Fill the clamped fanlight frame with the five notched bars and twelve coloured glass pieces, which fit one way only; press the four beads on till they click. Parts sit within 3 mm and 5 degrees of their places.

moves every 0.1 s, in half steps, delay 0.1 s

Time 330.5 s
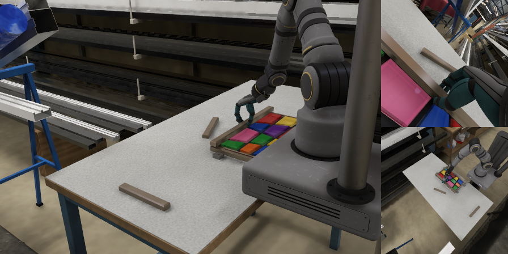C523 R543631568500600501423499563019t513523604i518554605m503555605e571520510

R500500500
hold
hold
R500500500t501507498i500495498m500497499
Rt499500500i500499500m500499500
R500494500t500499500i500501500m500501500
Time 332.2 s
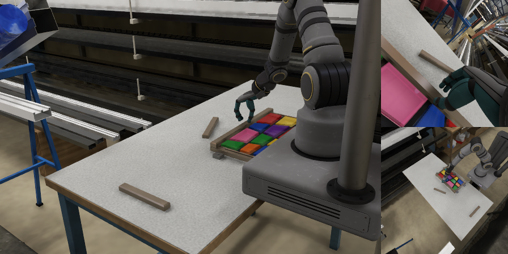C523 R544628568500600500423500563020t512523605i518556606m504556605e571518508

R500504502t500505500i500494500m500495500
R500504502t500505500i500494500m500495500
R498504500t500505500i500494500m500495500
R500506500t500505500i500494500m500495500
R500512500t500505500i500494500m500495500
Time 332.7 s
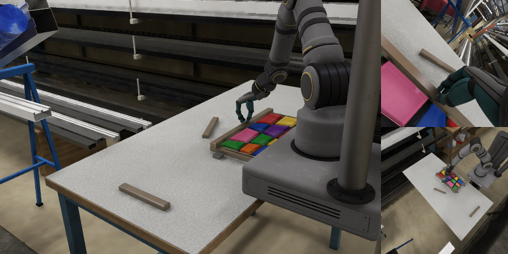C523 R544629568500600500423500563005t513530605i518547606m504549605e571519509

R500520500t500505500m500495500e510512512
R500526500t500502499i500497499m500499499
R500532498t501507497i499494498m500499499
R500534500t501508497m500499499
R502530498
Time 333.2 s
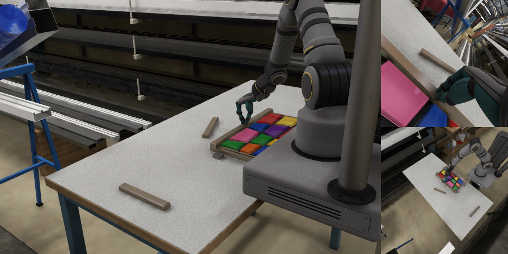C523 R543630568499600501423498564000t512532605i518543606m504544605e572520510

R502518500
R502504500
R502488500
R502474500
R500470502t501507498i500495498m500499500
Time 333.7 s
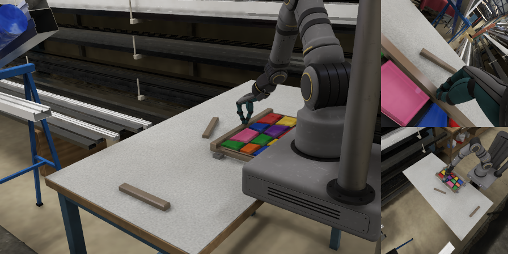C523 R544629568500600500423500563000t512535604i517542605m504544604e572520509

Rt501508498i500494498
Rt501508497m500498499
Rt502509497i499493497
Rt502510496i499492497m500497499
R498500500t502510496m500498499
R491498502500496500500t502502499i499500500m500504501
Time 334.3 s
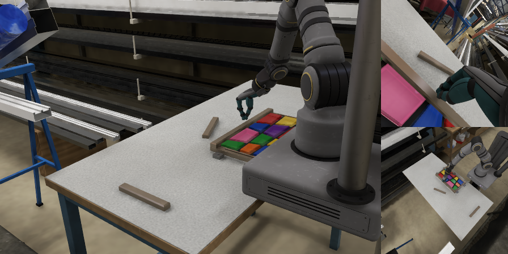C523 R544626568500600500423500563000t512537604i518541605m503542604e571518507

R480496508500492500500t501487501i500514501m500514501
R451494521500482500500t501476501i501523501m500523501
R422496536500470500500t500478501i500522500
R391504549500458500500t500486500i499514499m500512500
R377512556500452500500i499506499
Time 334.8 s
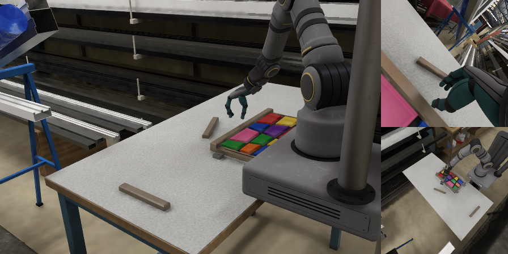C523 R535625572500600500415500553036t512515605i518563606m503564605e568520509

R387524550500456500500
R407530539502464500500
R441532523502476500500
R469526512
R489516506
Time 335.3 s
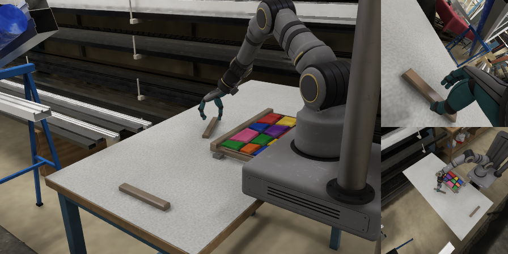C523 R514631581501600500404501528042t513512605i518567606m503567605e557535517

hold
hold
hold
hold
R504518501t500507500i500495500m500495500
R504534501
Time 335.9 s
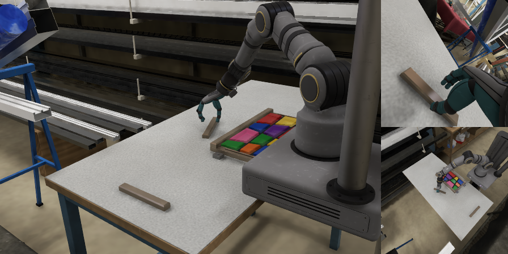C523 R514633582500600500404500527040t513513605i518566606m503566605e556537519

R504540501t500506500i500494500m500495500
R502530502t500505500i500494500m500495500
R502516502t500505500i500494500m500495500
Ri500494500m500495500
Rt500505500i500494500m500495500
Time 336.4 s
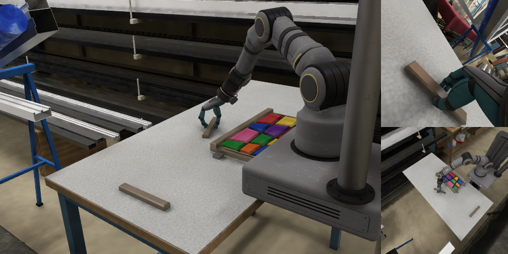C523 R514639582500600500404500527024t513521605i518557606m503559605e556541520

Rt500500499i500499500m500495500
Rt500501500i500497500m500499500
Rt500507498i500494498m500499499
Rt501513497i500491498m500498499
Rt501516495i499490496m500496498
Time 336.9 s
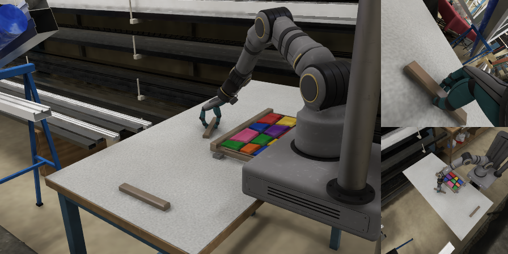C523 R514639582500600500404500528020t513522605i518554606m503556605e556541520

Ri499490497
hold
Rt502514496
Ri500489497
hold
R500496500
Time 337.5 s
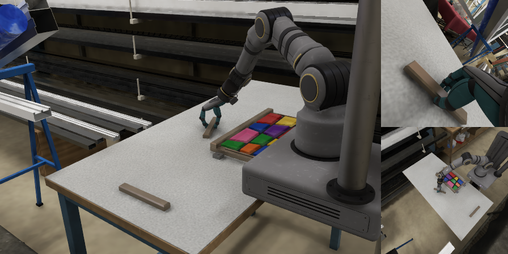C523 R514639582500600500404500528019t513523604i518555606m503556605e556541521

R500486500
R500470500
R501452496500498502500e509468487
R502438488500494502500e512458482
R511436465500482500500
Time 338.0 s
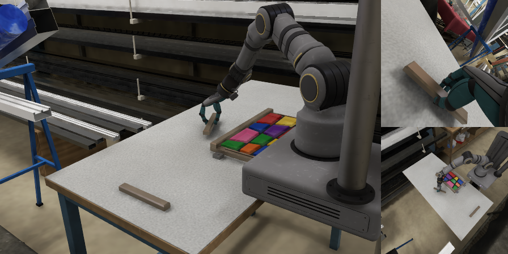C523 R514632581499600500404499526019t513523604i518555606m503556605e557536519

R520446439500468500500
R530466406500450500500
R539484381498436500500
R544496364498426500500
R546500356498424498500
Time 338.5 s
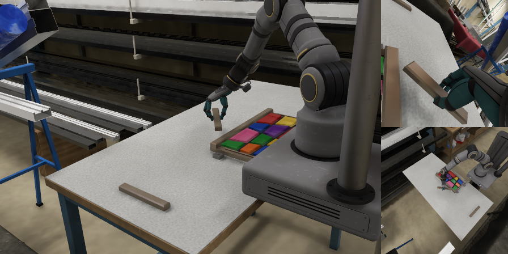C523 R521625562499600501400500491019t513523604i518555606m503556605e562525512

R546500354498422500500e520460467
R546500354498422500500
R545500358498424500500
R544500364498426498500
R536502383498438498500
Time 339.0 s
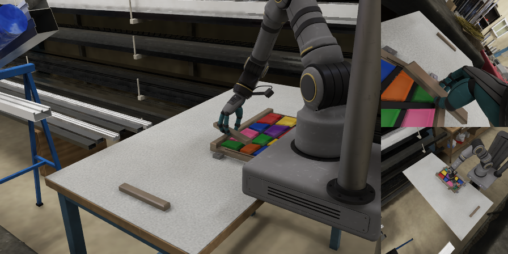C523 R530625534499600501418500443019t513523604i518555606m503556605e565518506

R529508410498450500500
R517512444498470500500
R510516471498484500500
R502512490
hold
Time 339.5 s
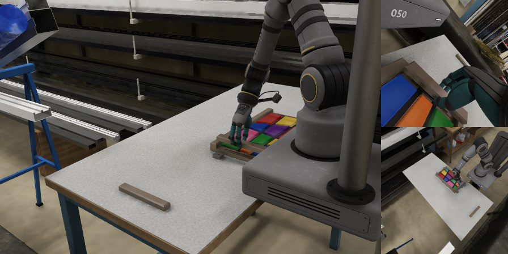C523 R535627518500600500437500423019t513523604i518555606m503556605e564515502

R500502500
hold
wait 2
R500510502496502499500
R498520502494504501500
R498524502
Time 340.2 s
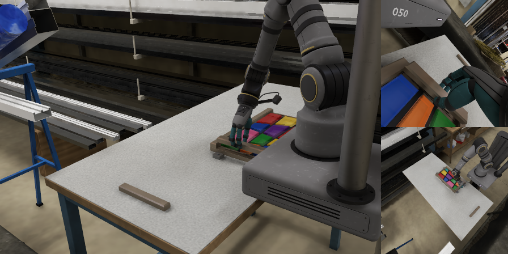C523 R535629518500600499436499423019t513523604i518555606m503556605e564516503

R498518502496502499500
R500512502
hold
R500504500
hold
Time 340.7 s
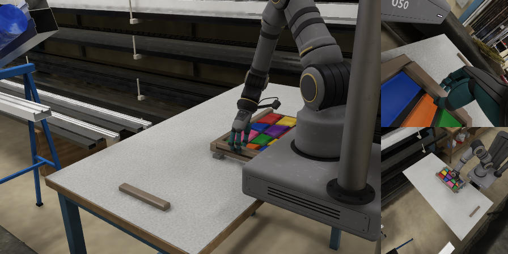C523 R534632519500600497435498424019t513523604i518555606m503556605e563518506

R500500500
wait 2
R500502500t501507498i499494498m500498499
Rt500499500i500499500m500499500
R500496500i500501500m500501500
R500488502t500498500i500502500m500502500
R500480502t500498500i500502500m500503500
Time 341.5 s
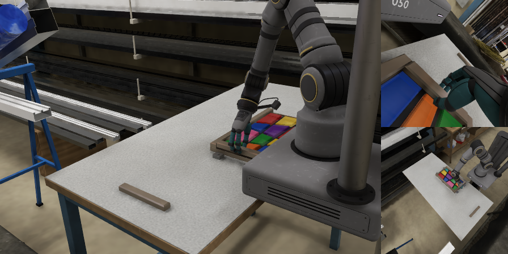C523 R534632518500600497435498424021t512522604i518556606m503556605e563518506

R500476500t500498500i500503500m500503500
R500482500t500498500i500504500
R500490500
hold
R500498502i500500499
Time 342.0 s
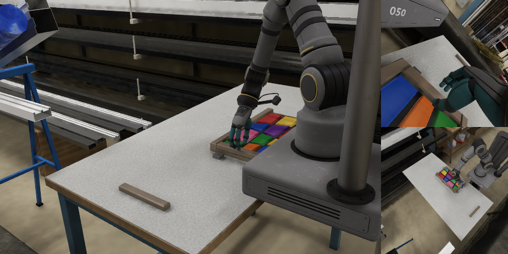C523 R534628518500600497435498424028t512519604i518560606m503560605e563516503

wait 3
R500500498504500501500t501502500i500498500m500497500
R500502498506500501500t501504500i500496500m500495500
R500504498506500501500t500504500
Rt500504500i500496500m500495500
R500504500t500504500i500496500m500495500
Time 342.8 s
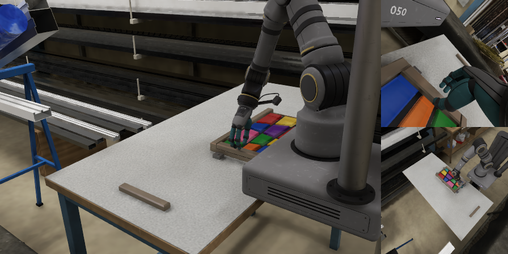C523 R534629518500600500435500424021t513522604i518557605m503555605e564515502

R500504500i500496500m500495500
R500504500t500503500i500496500m500495500
R500504502t500503500i500496500m500495500
R500510502t500504500i500496500m500495500
R500516500t500504500i500496500m500495500
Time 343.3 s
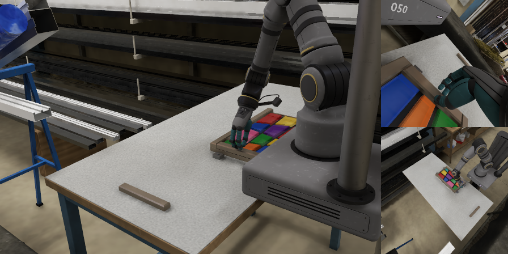C523 R534630518500600500435500424009t513527604i518550605m503548605e563516503

R500520500t500504500i500496500m500495500
R502522502t500504500i500496500e505512517
R503522505t500499500i500495500e505514517
R503520505i500495500
R503512505t500506498i499497498m501500500
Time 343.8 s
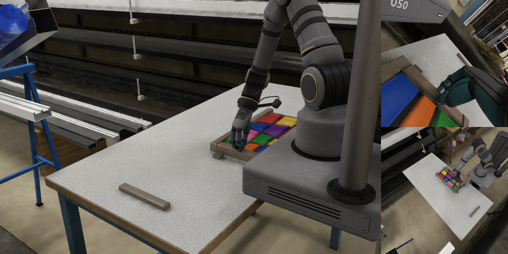C523 R534630518499600500436499424003t513529605i518546606m503543604e564516504

R503500505t501509498i499497498m501500500
R503484505
R501472504t501508498
R502472502m500499500
Rt500505499i500497499
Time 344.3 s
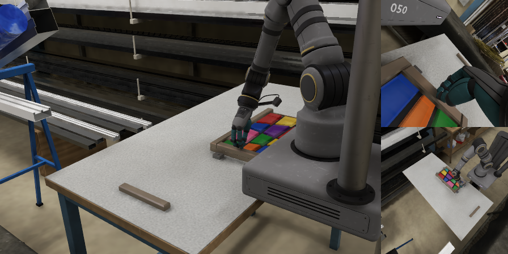C523 R534628518500600500435500424000t513535603i517544605m504542604e564515502

R500494500t500506498i500496498m500498499
Rt501507498i500495498m500498499
Rt501507497i500494498m500497499
R498500500t501507497m500498499
R493498497t500500499i500501500m500505501
R484496489t500486501i501514501m500513501
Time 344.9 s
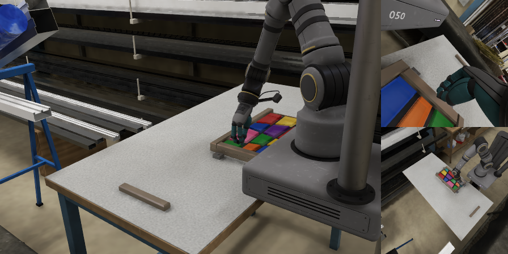C523 R534626518500600500435500424000t513536603i518543605m504541604e565514501

R459494472t500477502i501522501m500523502
R431496454t500478501i499520500m500518500
R402498435m500513499
R384500423500498500500t500494500
R376500415m500503500
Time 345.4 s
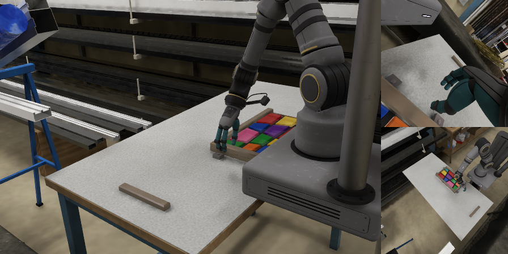C523 R522626510500600500436500424040t513513604i518566605m504565605e561513498

R372498413
R370498412e452512487
R370498412
R370500412
R372500413500498502500
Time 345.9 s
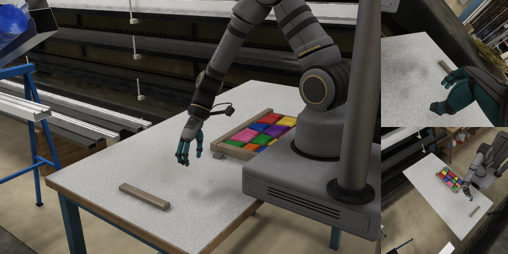C523 R494626491501600500436500423043t513511605i517567605m504567605e551515494

R372504415
R377510418
R395522429
R419530446e445546488
R449530468e462538499
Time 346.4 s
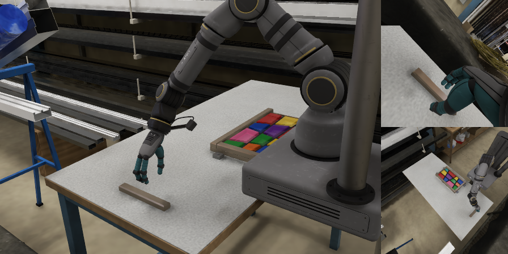C523 R468628473501600500437500422043t513511605i517567605m504567605e536522489

R474526485e477528504
R491516496e489514504
Re497508504
hold
hold
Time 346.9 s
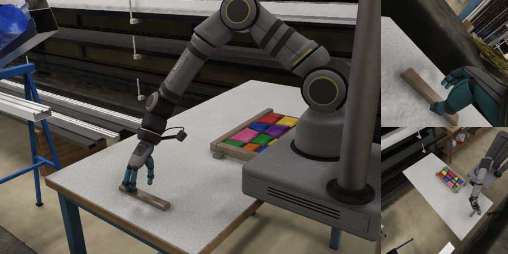C523 R463632470500600500437500422043t513511605i517567605m504567605e530528488

hold
hold
hold
R502498502
R504498503
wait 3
R500518502t500504500i500497500m500497500
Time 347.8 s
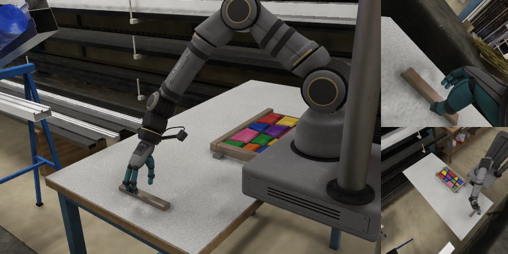C523 R464632470500600500437500422043t513511605i517567605m504567605e531528489

R499534504500500498500t500506500i500495500m500495500
R499540504
R499530504t500505500i500495500m500495500
Rt500505500i500496500m500495500
Ri500496500m500495500
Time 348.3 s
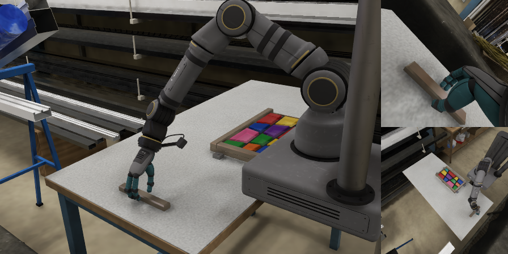C523 R463638471501600500437501422030t513518605i517561605m504561605e528532490

R500500500t500505500i500496500m500495500
Rt500505500i500496500m500495500
Rt500505500i500496500m500495500
Rt500500499i500495500m500501500
Rt500505498i500499499m500499499
Rt501510497i500496498m500497498
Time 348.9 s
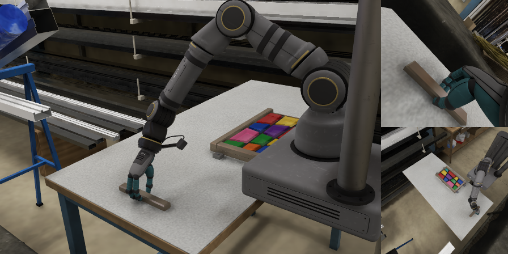C523 R463639470500600500437500422021t513521605i517555606m504556606e528532490

Rt501515496i500493498m500495498
Ri500492498
hold
hold
R502484502
R502466502
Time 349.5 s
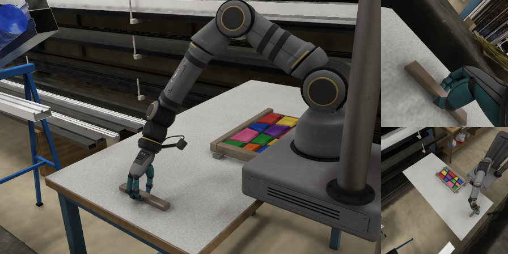C523 R463639470500600500437500422019t513523604i518555605m504556605e528532490

R505444507500504500500
R512432514500510500500
R527436540500526500500e551444501
R548450570500546500500e564444514
R568472601498566500500
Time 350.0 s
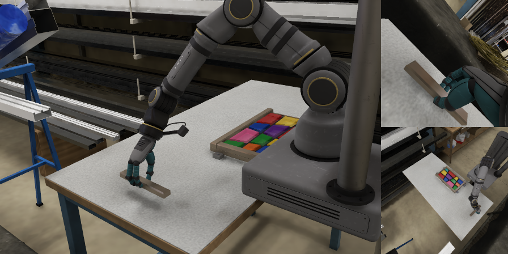C523 R465628473500600500433501426019t513523604i518555605m504556605e533524488

R585486620500578500500
R596496628500584500500
R601500631500586498500
R604502630500586498500
R606502626500586498500
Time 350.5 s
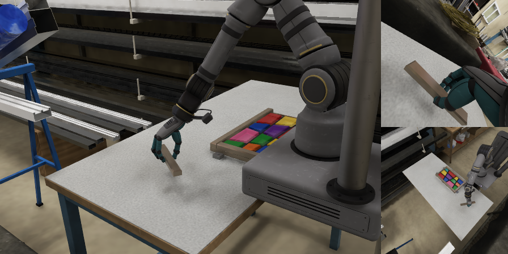C523 R484625500500600500402500480019t513523604i518555605m504556605e554514495

R609500624500584498500
R609500622500584500500
R611498621500582500500
R614500619500582500500
R616498618500582500500
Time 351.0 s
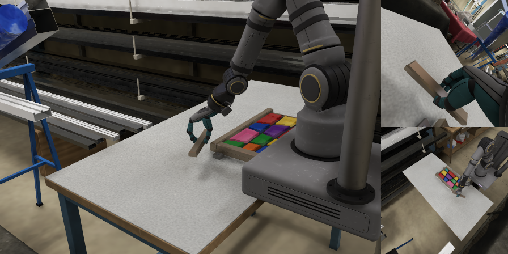C523 R506625524500600499406500535019t513523604i518555605m504556605e560510493

R617498614500582498500
R619498612502582498500
R622498611502582498500
R626498607502582498500
R629498606502582500500
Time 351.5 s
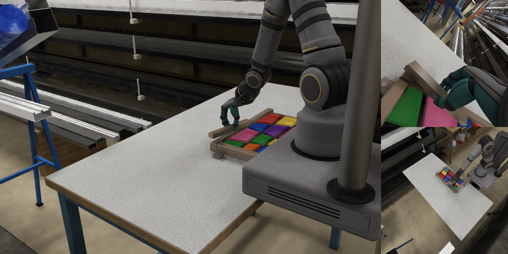C523 R534625550500600499449501586019t513523604i518555605m504556605e563510494

R629498602502582498500
R632498600502582498500
R632498596502584498500
R635496593502584498500
R636496589502584498500
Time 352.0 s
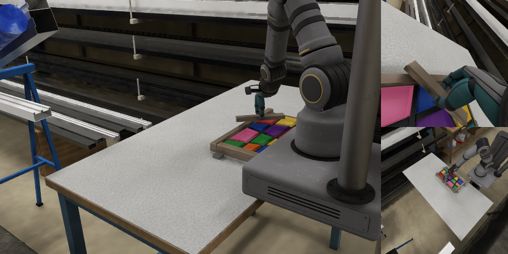C523 R560625569500600499502501600019t513523604i518555605m504556605e560514499

R630498586502582498500
R614500573502572498500
R589504558502558498500
R556510537502538498500
R528514522
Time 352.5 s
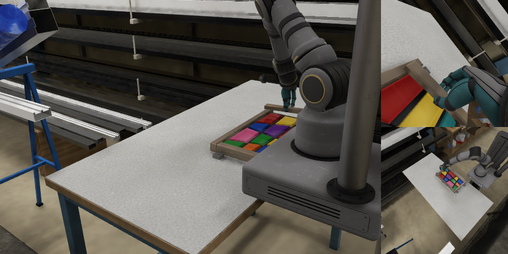C523 R588626586499600499558501581019t513523604i518555605m504556605e552527510

R510512510
R501506504500502498500
hold
hold
hold
